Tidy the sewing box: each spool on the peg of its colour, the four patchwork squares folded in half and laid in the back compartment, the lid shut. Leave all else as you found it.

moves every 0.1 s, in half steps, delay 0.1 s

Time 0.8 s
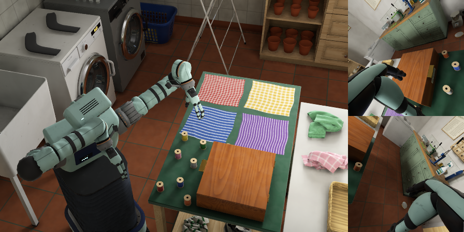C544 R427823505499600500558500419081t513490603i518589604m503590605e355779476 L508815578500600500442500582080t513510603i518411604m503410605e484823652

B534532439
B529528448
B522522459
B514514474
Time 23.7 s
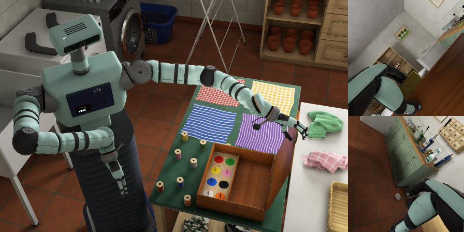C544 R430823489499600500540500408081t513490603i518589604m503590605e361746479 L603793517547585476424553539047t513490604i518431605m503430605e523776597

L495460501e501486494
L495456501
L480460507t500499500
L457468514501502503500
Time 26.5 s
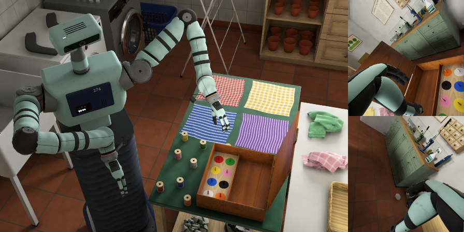C544 R430823489499600500540500408081t513490603i518589604m503590605e361746479 L533819561509598485447518583053t513493604i518428606m503428605e500728636

L496498502
L493510516504506500500
L486526536508516502500
L481536547510520503500
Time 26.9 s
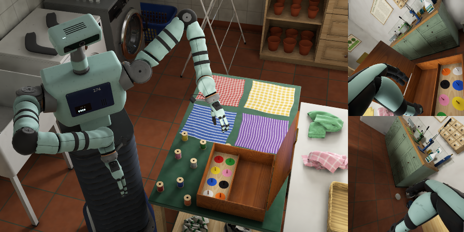C544 R430823489499600500540500408081t513490603i518589604m503590605e361746479 L532821562509599487448516584053t513493604i518428606m503428605e500729636

L478544552511524504500
L476546556511524504500
L476546556511524504500
L477542551510524506500
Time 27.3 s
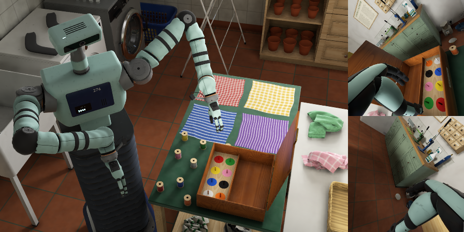C544 R430823489499600500540500408081t513490603i518589604m503590605e361746479 L528831573504600493463508593053t513493604i518428606m503428605e499734642

L480538546510520506500
L487522530508512502500
L494506510
hold
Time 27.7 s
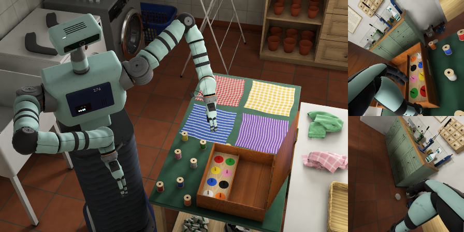C544 R430823489499600500540500408081t513490603i518589604m503590605e361746479 L524839583500600499477501597053t513493604i518428606m503428605e498739646

L497496501
hold
hold
Le504496493
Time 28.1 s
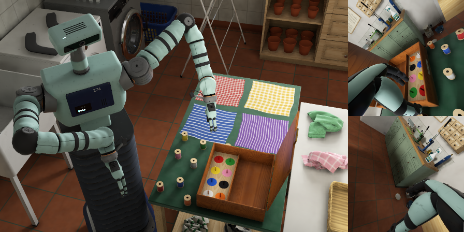C544 R430823489499600500540500408081t513490603i518589604m503590605e361746479 L524839583500600500477500597053t513493604i518428606m503428605e498739646

hold
Le506494490
hold
hold
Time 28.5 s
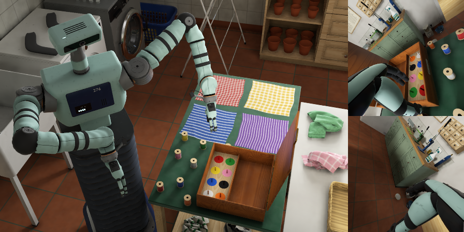C544 R430823489499600500540500408081t513490603i518589604m503590605e361746479 L524839583500600500477500597053t513493604i518428606m503428605e499738645

Le504492489
hold
hold
Le507490488
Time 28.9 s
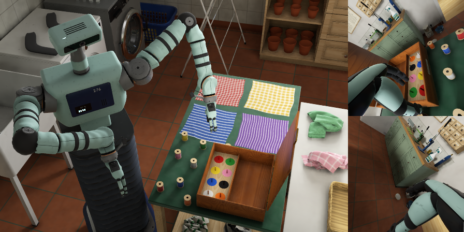C544 R430823489499600500540500408081t513490603i518589604m503590605e361746479 L524839583500600500477500597053t513493604i518428606m503428605e499736643

hold
Le506490485
hold
Le507490481
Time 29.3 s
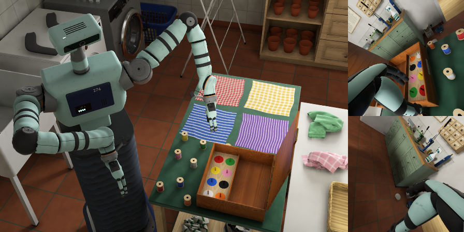C544 R430823489499600500540500408081t513490603i518589604m503590605e361746479 L524839583500600500477500597053t513493604i518428606m503428605e500734640

hold
Le510486476
Le512482468
Le511486469
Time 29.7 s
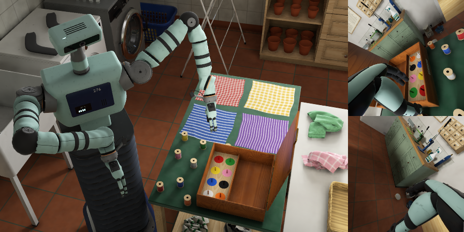C544 R430823489499600500540500408081t513490603i518589604m503590605e361746479 L524839583500600500477500597053t513493604i518428606m503428605e502732636

Le509488468
L497496501500502500500e509488468
Le509488466
L494510506500504500500e516500470
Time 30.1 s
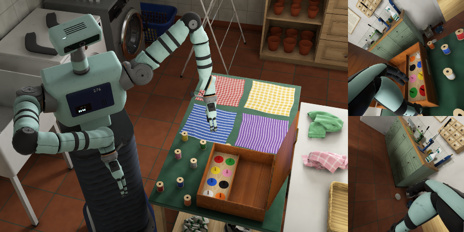C544 R430823489499600500540500408081t513490603i518589604m503590605e361746479 L524839583500600500478500598053t513493604i518428606m503428605e504728629

L487536513500510500500e524526487
L483554520500514500500
L479566524500516500500
L476570528501518498500
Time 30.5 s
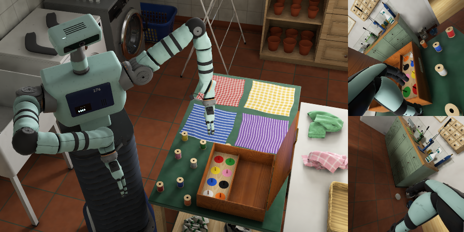C544 R430823489499600500540500408081t513490603i518589604m503590605e361746479 L522849586500600500486500599053t513493604i518428606m503428605e509733626

L476570528501520498500
L479566524502518501500
L481558521502516501500
L484554516501512498500
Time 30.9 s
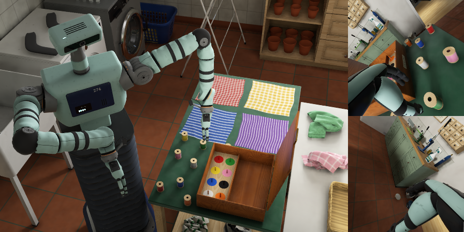C544 R430823489499600500540500408081t513490603i518589604m503590605e361746479 L517865592499600500500500600053t513493604i518428606m503428605e514748628

L490550508
L496544502
L497538501
L497530501
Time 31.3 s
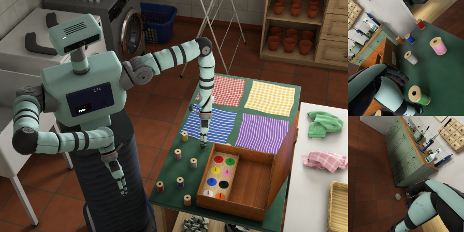C544 R430823489499600500540500408081t513490603i518589604m503590605e361746479 L516876593500600500504500600053t513493604i518428606m503428605e516760629

L499520502
L497510501
hold
hold
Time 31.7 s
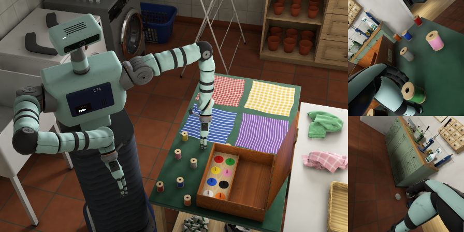C544 R430823489499600500540500408081t513490603i518589604m503590605e361746479 L516881593500600500504500600053t513493604i518428606m503428605e517766629

hold
Lt500495500i500504500m500505500
hold
Lt500495500m500505500
Lt500495500i500504500m500505500
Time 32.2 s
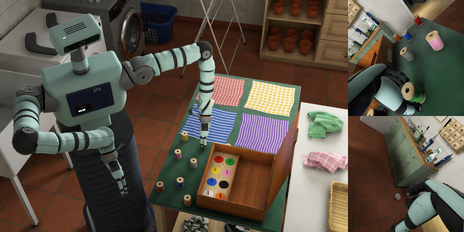C544 R430823489499600500540500408081t513490603i518589604m503590605e361746479 L516881593500600500504500600045t513490604i518431606m504432605e517766629

Li500505500m500505500
Lt499496500i500505500m500505500
Lt499496500i500506500m500505500
Lt500496500i500506500m500505500
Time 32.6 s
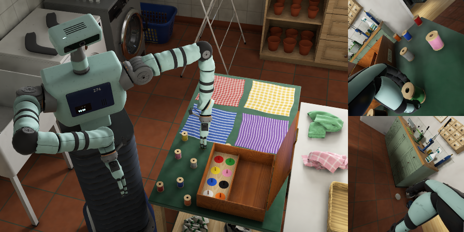C544 R430823489499600500540500408081t513490603i518589604m503590605e361746479 L516881593500600500504500600036t513485605i518436606m504438605e517765629

Lt500496500i500506500m500505500
Lt500496500i500506500m500505500
Lt500496500m500505500
Lt500501500i500501499m500505500
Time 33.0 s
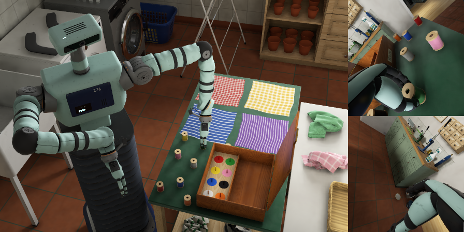C544 R430823489499600500540500408081t513490603i518589604m503590605e361746479 L516881593500600500504500600027t513482605i518442606m504443605e517765629

Lt500496499i500504499m500500499
Lt501490498i500507498m500501499
Lt501488497i500508498
Lt501489498
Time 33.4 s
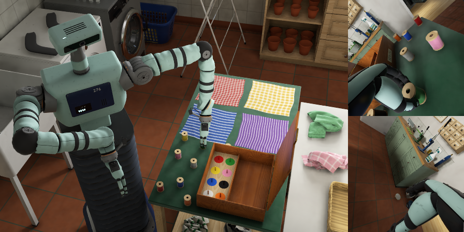C544 R430823489499600500540500408081t513490603i518589604m503590605e361746479 L516881593500600500504500600025t512482604i518443605m503444605e517765629

Li499508498m500502499
hold
Lt502489498i499509498
hold
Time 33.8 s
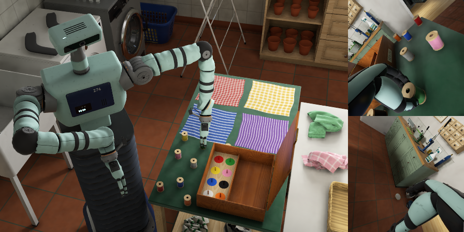C544 R430823489499600500540500408081t513490603i518589604m503590605e361746479 L516881593500600500504500600025t512481604i518443605m503445604e517766629

hold
L499474502m500502500
L497452501t501488498
L497442501t501487497i499510497m500503499
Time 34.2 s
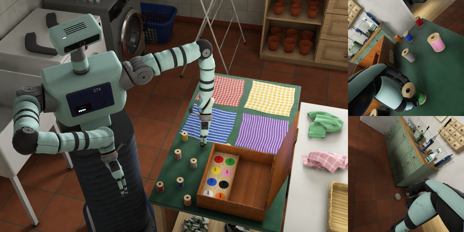C544 R430823489499600500540500408081t513490603i518589604m503590605e361746479 L516877593500600500504500600024t513481604i518443606m503445605e516763629

L497436501t502486497i499511497
L498426499
L500422496i500511497
L505436491
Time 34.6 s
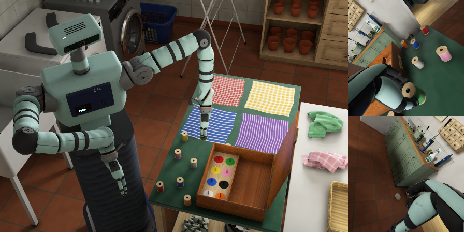C544 R430823489499600500540500408081t513490603i518589604m503590605e361746479 L517863593500600501504499600024t513481604i517443606m503445605e514749628

L511454486499502502500
L524474475499504502500
L537490461500504500500
L547494449500504500500
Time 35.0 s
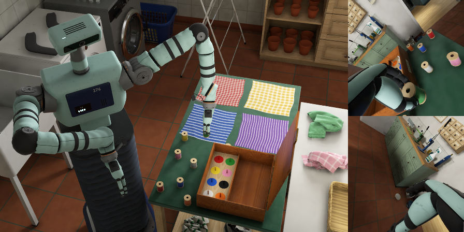C544 R430823489499600500540500408081t513490603i518589604m503590605e361746479 L521855588500600501506499600024t513481604i518443606m503445604e512740626

L557494439498504499500
L562494435498504499500
L562494435498504499500
L556494440500504500500
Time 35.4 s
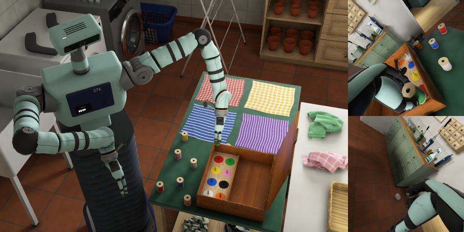C544 R430823489499600500540500408081t513490603i518589604m503590605e361746479 L534854574499600500509500600024t513481604i518443606m503445604e514747626

L548496447500504500500
L538500460
L527508470499502497500
L518526478
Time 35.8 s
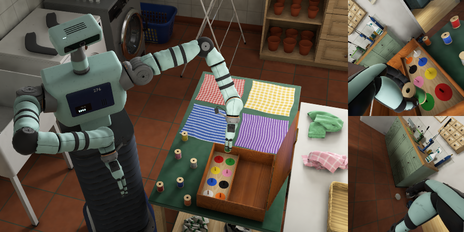C544 R430823489499600500540500408081t513490603i518589604m503590605e361746479 L545855564499600500512500599024t513481604i518443606m503445604e517757624

L511542486
L506534494
L500516500
L497504501
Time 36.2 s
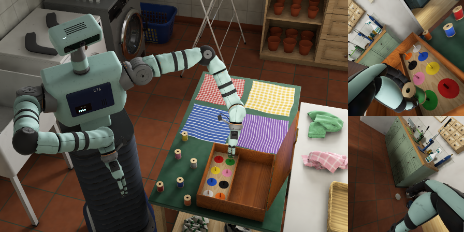C544 R430823489499600500540500408081t513490603i518589604m503590605e361746479 L548863561499600500513500599024t513481604i518443606m503445604e519767622

hold
hold
hold
hold
L496502502
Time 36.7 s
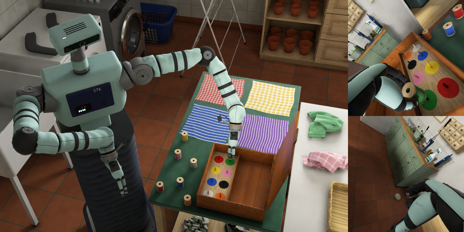C544 R430823489499600500540500408081t513490603i518589604m503590605e361746479 L548863561500600500513500599024t513481604i518443606m503445604e519767622

L496506502
L496506502
L495506501
L496508500
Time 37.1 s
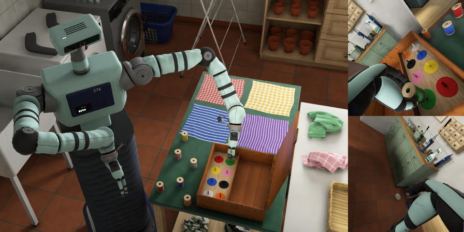C544 R430823489499600500540500408081t513490603i518589604m503590605e361746479 L547865561500600500513500599024t513481604i518443606m503445604e519769622

L497508501
L499506502
L499506502
L497508501
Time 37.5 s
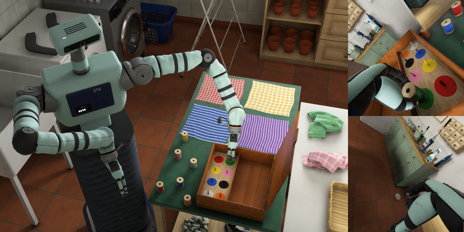C544 R430823489499600500540500408081t513490603i518589604m503590605e361746479 L547868561500600500512500599024t513481604i518443606m503445604e519771621

L496508502
L497506501
L497506501
L497508501
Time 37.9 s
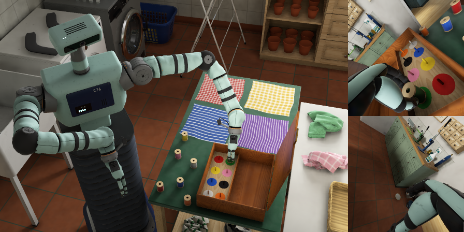C544 R430823489499600500540500408081t513490603i518589604m503590605e361746479 L547870561500600500513500599024t513481604i518443606m503445604e519773621

L497506501
L497502501
hold
hold
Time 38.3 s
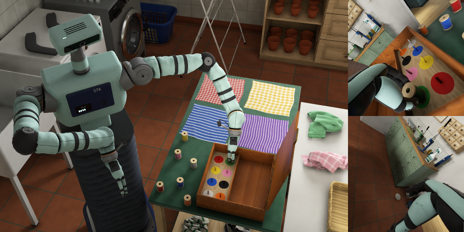C544 R430823489499600500540500408081t513490603i518589604m503590605e361746479 L547872561500600500513500599024t513481604i518443606m503445604e519775620

Lt501487497i499510497m501502500
Lt500494499i499505499m500501500
Lt500501500i500499500m499500500
Lm500499500
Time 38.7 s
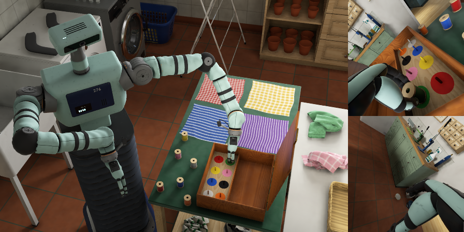C544 R430823489499600500540500408081t513490603i518589604m503590605e361746479 L547872561500600500513500599024t512481604i518443606m504445605e519775620

Lt500502500i500498500m500498500
Lt500502500i500498500m500497500
Lt500504500i500496500m500496500
Lt501506500i500493500m500492500
Lt501504500m500492500
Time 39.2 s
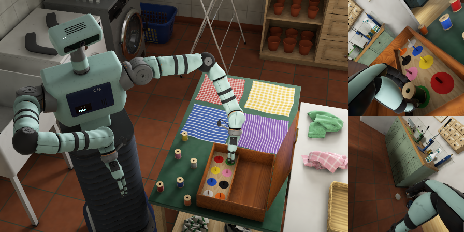C544 R430823489499600500540500408081t513490603i518589604m503590605e361746479 L547872561500600500513500599031t512484605i518440606m503442605e519775620

hold
hold
hold
hold
hold
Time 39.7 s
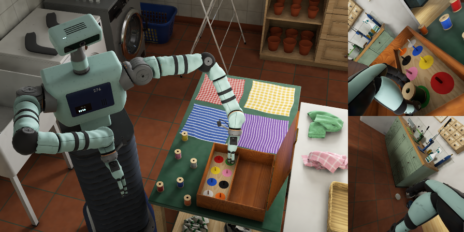C544 R430823489499600500540500408081t513490603i518589604m503590605e361746479 L547872561500600500513500599041t513488605i518434606m503434605e519775620

L497472501t500501500i500499500m501499500
L496450502
L496440511
L497442521m500499500
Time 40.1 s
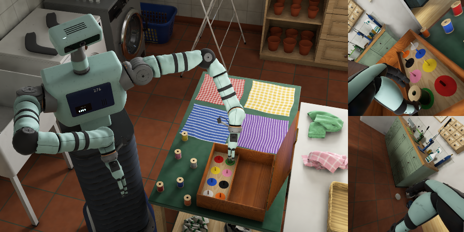C544 R430823489499600500540500408081t513490603i518589604m503590605e361746479 L547865561500600500512500599043t513489605i518433606m504433605e519770621

L497462524500492500500
L498486520500482500500
L498496520500476500500
L498496520500474500500
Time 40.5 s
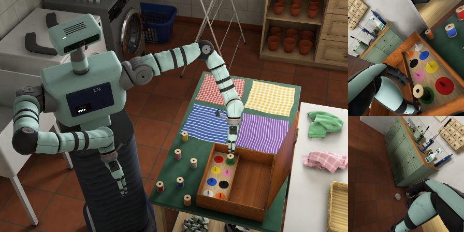C544 R430823489499600500540500408081t513490603i518589604m503590605e361746479 L547859566500600500503500600043t513489605i518433606m504432605e518761624

L499496518500474500500
L497496517500474500500
L497496517500472500500
L495498516500472500500
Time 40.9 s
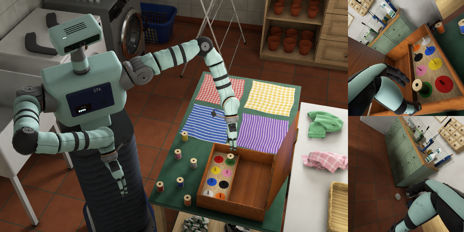C544 R430823489499600500540500408081t513490603i518589604m503590605e361746479 L547859569500600500482500598043t513489605i518433606m504432605e517758627

L496498514500472500500
L496498514498472499500
L495498513498472499500
L495498516500470500500
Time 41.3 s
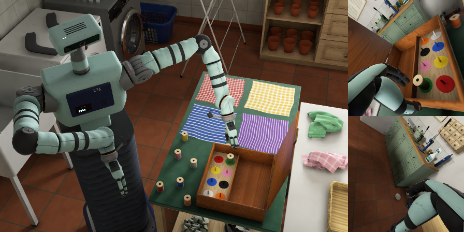C544 R430823489499600500540500408081t513490603i518589604m503590605e361746479 L547860572500600500461500592043t513489605i518433606m504432605e515757630

L496496514500470500500e484524539
L497496512500470500500e481532544
L497496512500470500500
L497496512500472500500
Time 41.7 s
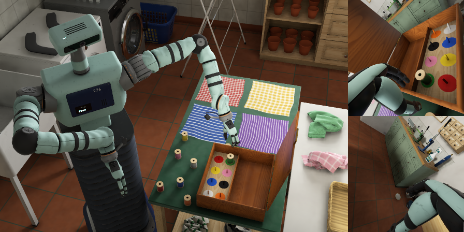C544 R430823489499600500540500408081t513490603i518589604m503590605e361746479 L547860575499600500441499580043t513489605i518433606m504432605e512763639

L497498512499472497500
L497498512499472497500
L497498512500472500500
L497498512500472500500
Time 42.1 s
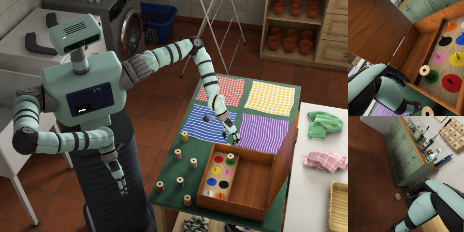C544 R430823489499600500540500408081t513490603i518589604m503590605e361746479 L547860578500600500424500566043t513489605i518433606m504432605e507770647

L497498512501474498500
L497498512500476500500
L496498514500476500500
L496498514501476498500
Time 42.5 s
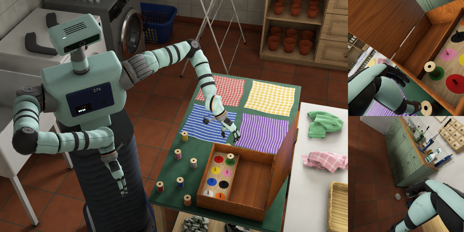C544 R430823489499600500540500408081t513490603i518589604m503590605e361746479 L547860581499600500413499549043t513489605i518433606m504432605e504776651

L498506515501482498500
L498518515500490500500
L496538514500494500500
L497552512
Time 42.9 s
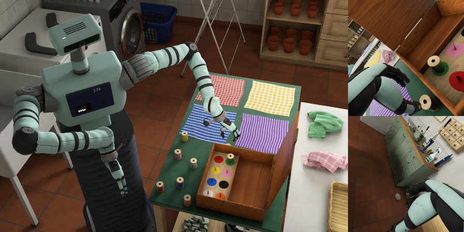C544 R430823489499600500540500408081t513490603i518589604m503590605e361746479 L547864584500600501408499538043t513489605i518433606m504432605e501782652

L499552509
L498546503
L496540502
L497532501
